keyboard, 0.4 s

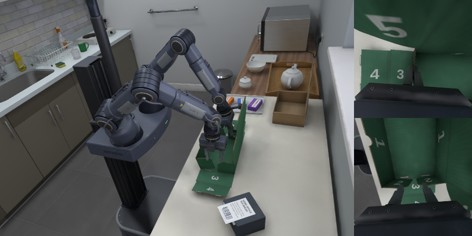R 53 810 864, -1 100 1, 93 1 -36, 50. L 170 848 1079, 24 97 -10, -37 0 -93, 2. Base. Camera 899, -8 55 83, 99 14 0

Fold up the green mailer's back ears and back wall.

R> d12 f13 s3 l1 L> x2
